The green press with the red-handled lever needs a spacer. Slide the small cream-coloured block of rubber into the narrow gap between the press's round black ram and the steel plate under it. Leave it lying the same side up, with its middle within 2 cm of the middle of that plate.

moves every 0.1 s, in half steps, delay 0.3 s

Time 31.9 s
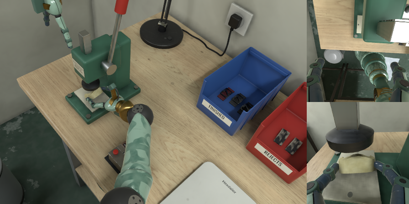C551 R471653377427528562565500576045t500470596i500526597e495630288 L452602378500600500568500426083t500550596i500451597e390570375

R506506491
R505506492
R503506493500502500500
R501504494
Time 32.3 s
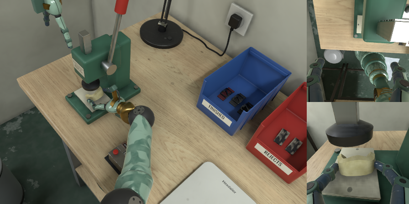C551 R472655376427528562565500576045t500470596i500526597e495631287 L452602378500600500568500426083t500550596i500451597e390570375

R501502494
Rt500503500
Ri500496500
hold
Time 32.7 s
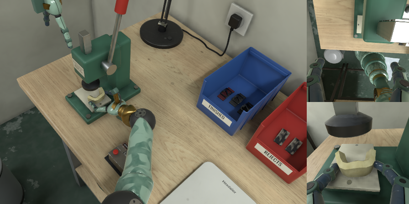C551 R473656375427528563565500576044t500470596i500525597e495632287 L452602378500600500568500426083t500550596i500451597e390570375

hold
R493500500
R486500504
R484500508499498498500
R484498508
R488498503
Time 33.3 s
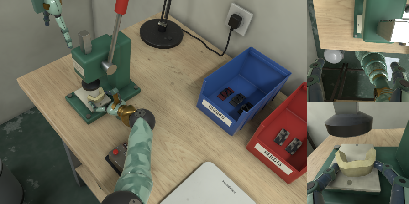C551 R472656376427527563566500576044t500471596i500525597e494632287 L453602378500600500568500426083t500550596i500451597e390570375

hold
hold
R498500497
hold
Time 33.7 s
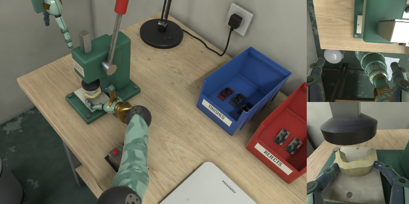C551 R470656377427528562565500576044t500471596i500525597e493631289 L452602378500600500568500426083t500550596i500451597e390570375

Rt500502500i500497500
Rt500501500i500499500
Rt500499500i500501500
Rt500496500i500503500
Rt500494500i500506500
Rt500493500i500509500
Rt500494500i500510500
Ri500510499
R501498494t500494499i500509499
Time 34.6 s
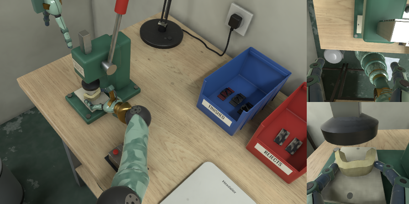C551 R470656377427528562565500576051t500466597i500528597e493631289 L452602378500600500568500426083t500550596i500451597e390570375

R513496484t500494499i500503500
R527494473t500490498i500504500
R540488462t500486498i500510500
R547480455i500510500
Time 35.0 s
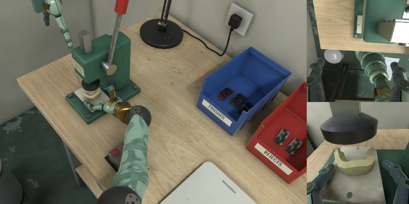C551 R471656377427528562565500576067t500461596i500539597e494631288 L452602378500600500568500426083t500550596i500451597e390570375

R554474451t500496501
R555472449t500502502
R545476459
R529482471
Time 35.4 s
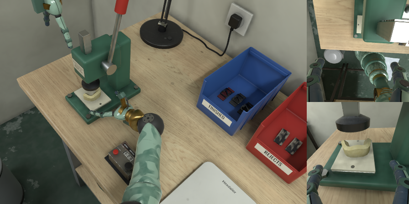C551 R481653368427528562565500576083t500447595i500549597e501631279 L453602378500600500568500426083t500550596i500451597e390570375

R513490484
hold
hold
hold
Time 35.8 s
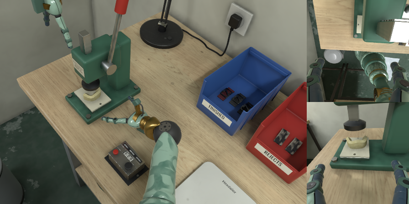C551 R488649362427528562565500576083t500450596i500549597e504630274 L453602378500600500568500426083t500550596i500451597e390570375

hold
hold
hold
hold
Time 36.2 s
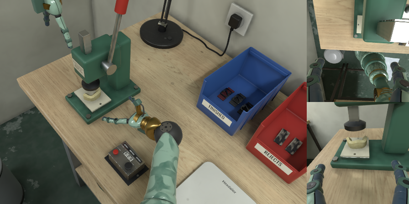C551 R488649362427528562565500576083t500450596i500549597e504630274 L453602378500600500568500426083t500550596i500451597e390570375

hold
hold
hold
